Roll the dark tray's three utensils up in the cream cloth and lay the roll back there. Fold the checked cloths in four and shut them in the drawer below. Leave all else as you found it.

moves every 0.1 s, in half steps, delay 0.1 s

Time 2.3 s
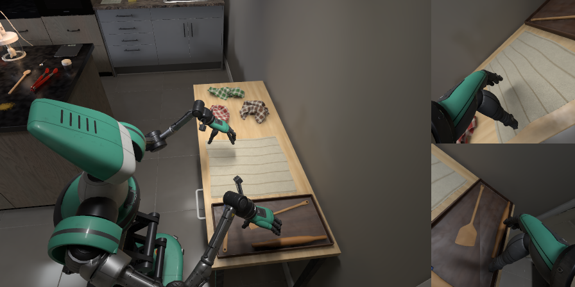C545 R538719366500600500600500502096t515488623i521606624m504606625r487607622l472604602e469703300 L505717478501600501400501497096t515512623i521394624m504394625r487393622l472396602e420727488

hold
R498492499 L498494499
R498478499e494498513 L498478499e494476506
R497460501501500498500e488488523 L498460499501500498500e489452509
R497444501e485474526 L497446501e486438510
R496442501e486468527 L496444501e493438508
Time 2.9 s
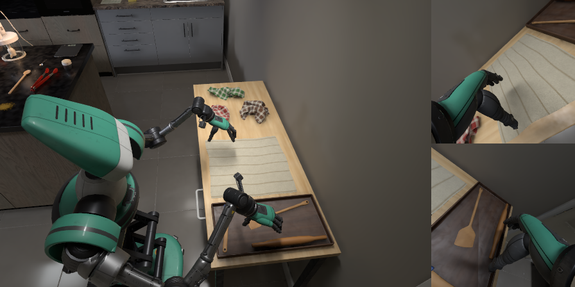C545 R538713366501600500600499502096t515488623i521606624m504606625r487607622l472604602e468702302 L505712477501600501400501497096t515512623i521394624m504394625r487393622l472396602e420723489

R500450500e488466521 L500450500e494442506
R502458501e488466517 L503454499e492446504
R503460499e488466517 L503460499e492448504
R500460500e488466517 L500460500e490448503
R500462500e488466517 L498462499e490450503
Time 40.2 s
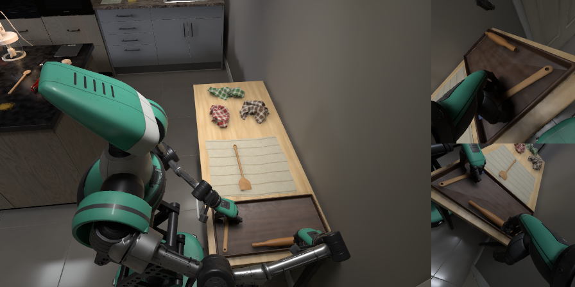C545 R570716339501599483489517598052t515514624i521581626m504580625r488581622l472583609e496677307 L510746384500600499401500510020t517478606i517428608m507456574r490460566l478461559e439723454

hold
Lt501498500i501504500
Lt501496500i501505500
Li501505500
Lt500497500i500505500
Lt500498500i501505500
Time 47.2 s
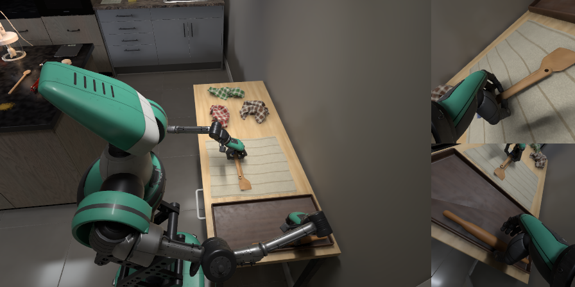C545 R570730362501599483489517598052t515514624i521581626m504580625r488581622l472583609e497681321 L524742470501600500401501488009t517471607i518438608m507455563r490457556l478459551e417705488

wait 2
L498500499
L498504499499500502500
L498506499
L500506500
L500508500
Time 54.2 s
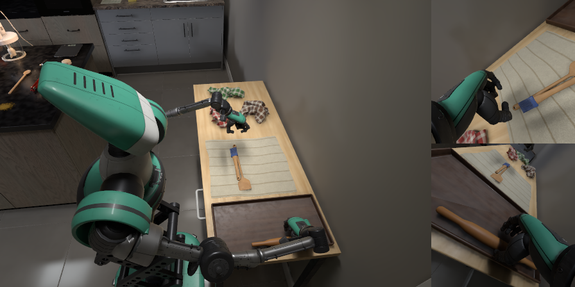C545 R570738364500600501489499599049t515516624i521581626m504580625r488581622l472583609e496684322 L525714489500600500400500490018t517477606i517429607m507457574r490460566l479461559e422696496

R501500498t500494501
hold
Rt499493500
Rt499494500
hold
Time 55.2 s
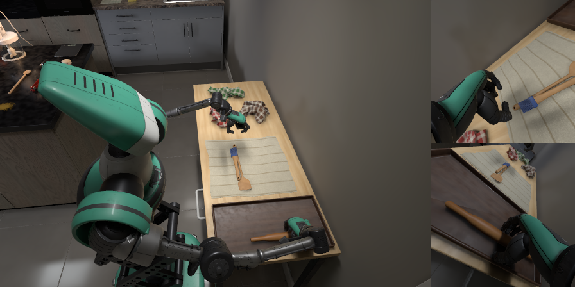C545 R570738364500600501489499599054t515511625i521581626m504580625r488581622l472583609e496684322 L525714489500600500400500490018t517477606i517429607m507457574r490460566l479461559e422696496

Rt499499499
hold
Rt499500499
R499498502
R497498508t500502500
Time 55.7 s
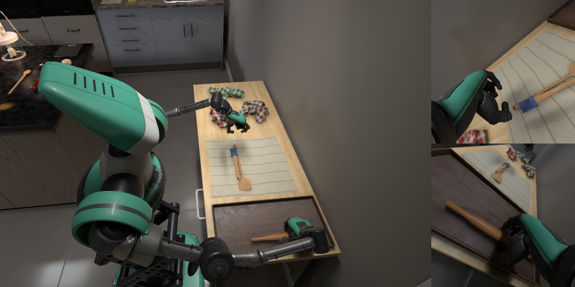C545 R570738364500600501489499599055t514511624i521581626m504580625r488581622l472583609e496684322 L525714489500600500400500490018t517477606i517429607m507457574r490460566l479461559e422696496

R496498511
R498500512t501502501
R499502510
R499504508
R498508506
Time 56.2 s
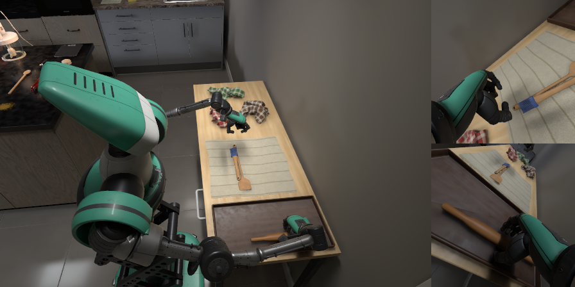C545 R570738366500600501489499599053t515513625i521581626m504580625r488581622l472583609e496684323 L525714489500600500400500490018t517477606i517429607m507457574r490460566l479461559e422696496

R499510504
R497512501
R499510502
hold
R500502500
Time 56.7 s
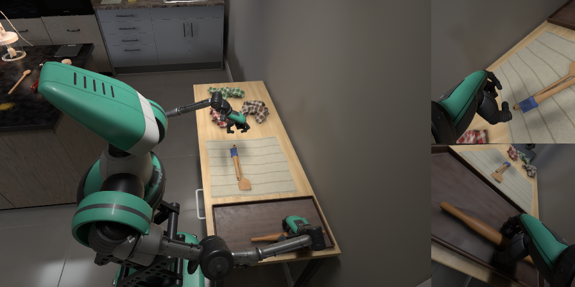C545 R569741367500600501489499599053t515513625i521581626m504580625r488581622l472583609e496685324 L525714489500600500400500490018t517477606i517429607m507457574r490460566l479461559e422696496

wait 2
Rt500502500i500497500m500497500r500497500l500498500
Rt500505500i500495500m500495500r500495500l500496500
Ri500495500m500495500r500495500
Rt500505500i500495500m500495500r500495500l500496500
Rt500505500i500494500m500495500r500495500l500496500
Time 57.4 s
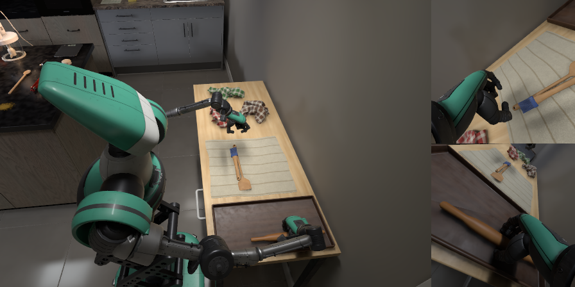C545 R569741367500600501489499599045t515517625i521577626m504576625r488577622l472579609e496685324 L525714489500600500400500490018t517477606i517429607m507457574r490460566l479461559e422696496

Ri500494500m500495500r500495500l500496500
Rt500505500i500494500m500495500r500495500l500496500
Rt500505500i500494500m500495500r500495500l500496500
Rt500505500i500494500m500495500r500495500l500496500
Rt500506500i500494500m500495500r500495500l500495500
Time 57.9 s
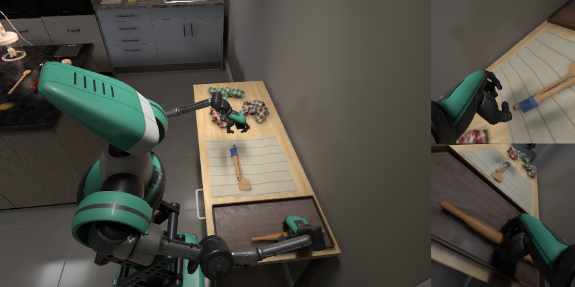C545 R569741367500600501489499599031t515523625i521568626m504569625r488570622l472573609e496685324 L525714489500600500400500490018t517477606i517429607m507457574r490460566l479461559e422696496

Rt500501500i500499500m500495500r500495500l500495500
Rt500503499i500498499m500499500r500493500l500494500
Rt501512497i500494498m500499499r500499499l500492500
Rt501521494i500490497m500498498r500498499
Rt501525492i499488496m500495497r500497499
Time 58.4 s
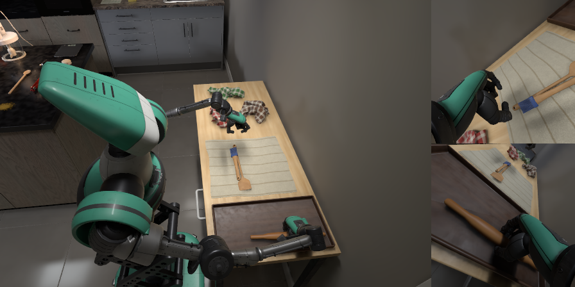C545 R569741367500600501489499599025t516525625i521565625m504565625r487564622l472564609e496685324 L525714489500600500400500490018t517477606i517429607m507457574r490460566l479461559e422696496

Rt501523493i499487496r500498499
Rr500497499
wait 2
Rt500521493
hold
R500496500
hold
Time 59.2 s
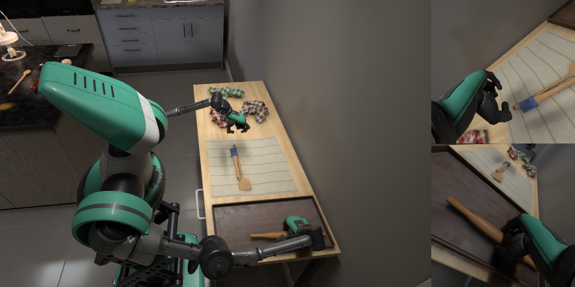C545 R569741367500600501489499599023t516527624i521565625m504565625r487564621l472561609e496685324 L525714489500600500400500490018t517477606i517429607m507457574r490460566l479461559e422696496

hold
hold
R498496499
R498490499t499521494m500495499
R500484500
R500478500
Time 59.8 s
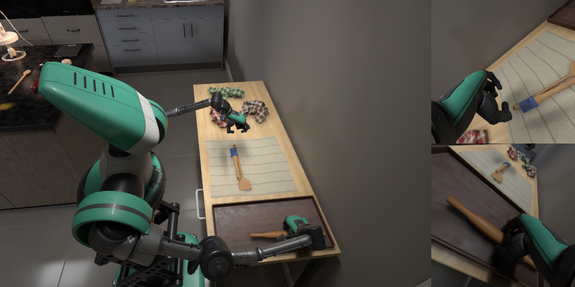C545 R569740367500600501489499599023t516527624i521565625m504565625r487564621l472561609e496685324 L525714489500600500400500490018t517477606i517429607m507457574r490460566l479461559e422696496

R500472500
R498470499
R499468502499502502500
R497466501499504502500
R492460504500510500500
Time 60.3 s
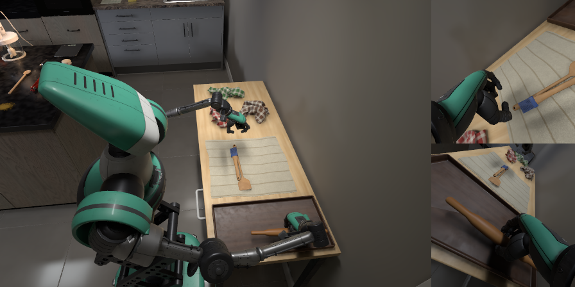C545 R569734367500600500489500599023t516527624i520565625m504565625r487564621l472561609e496684322 L525714489500600500400500490018t517477606i517429607m507457574r490460566l479461559e422696496

R485458505500516500500
R476454508500518500500
R473450510500516500500
R475458510499514502500
R482470509499510502500t498521493r501497499
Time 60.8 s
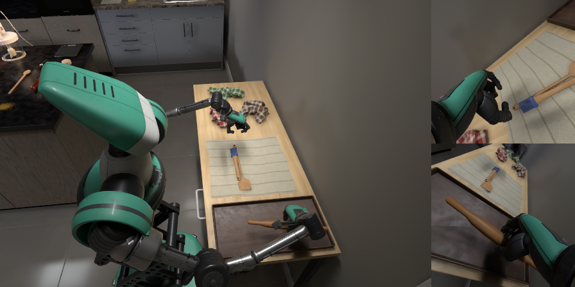C545 R565723369500600500502500600023t516527624i520565625m504565625r487564621l472561609e492689315 L525714489500600500400500490018t517477606i517429607m507457574r490460566l479461559e422696496

R490484505
hold
R498498499500500500500
hold
hold
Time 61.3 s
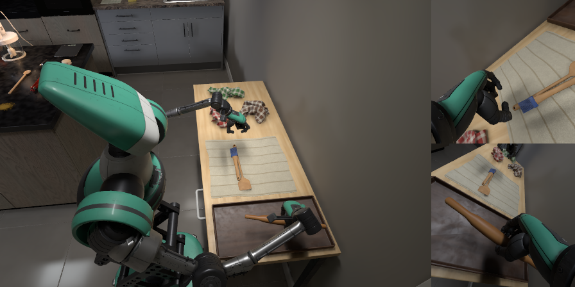C545 R563719370499600500506500600023t515527624i520565625m504565625r488565621l472562610e491690313 L525714489500600500400500490018t517477606i517429607m507457574r490460566l479461559e422696496

hold
B499504501
B499511502
B498520503
B497528503
B495535504
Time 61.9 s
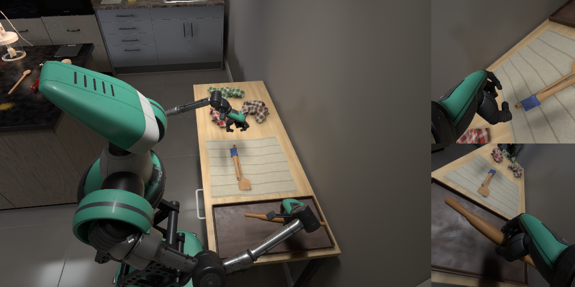C545 R562719373500600500506500600023t515527624i520565625m504565625r488565621l472562610e491690318 L524713492500600500401500490018t517477606i517429607m507457574r490460566l479461559e421696500

B494541506
R499498502 B494545507
B494549507
B493552507
B493554507
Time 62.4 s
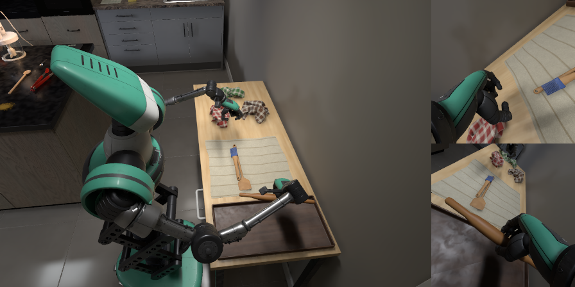C545 R559718398500600500504500600023t515527624i520565625m504565625r488565621l472562610e489690340 L518713517500600500401500488018t517477606i517429607m507457574r490460566l479461559e415696522

B493554507
B493553507
B493551507
B494547507
B495541506
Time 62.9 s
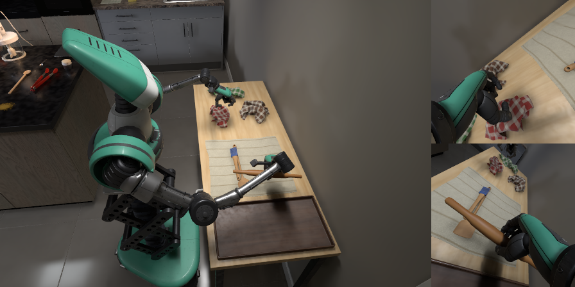C545 R554719427500600499501501600023t515527624i520565625m504565625r488565621l472562610e485690369 L511714544500600500401500486018t517477606i517429607m507457574r490460566l479461559e407696549

B496535505
B496529504
B497522503
B498513502
hold
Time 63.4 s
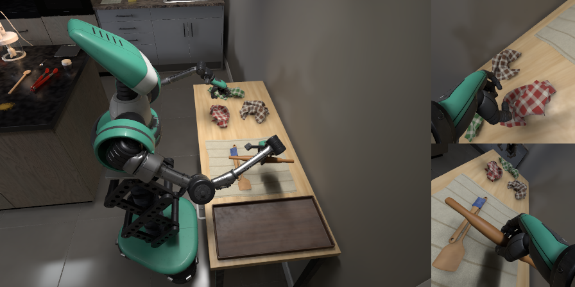C545 R550719448500600499500501600023t515527624i520565625m504565625r488565621l472562610e483690388 L505714565500600499401500484018t517477606i517429607m507457574r490460566l479461559e402697566

hold
hold
hold
hold
hold
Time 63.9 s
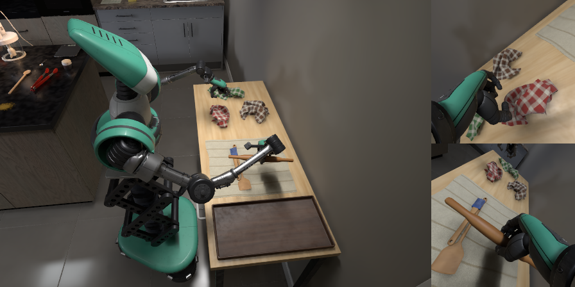C545 R550719450500600500499500600023t515527624i520565625m504565625r488565621l472562610e482690389 L504713566500600500401500484018t517477606i517429607m507457574r490460566l479461559e401697567

R497498503500506500500t499521494m501495498l500499499
R494498504499514502500
R491500507497524501500
R487500510497528501500
R484502511497530501500
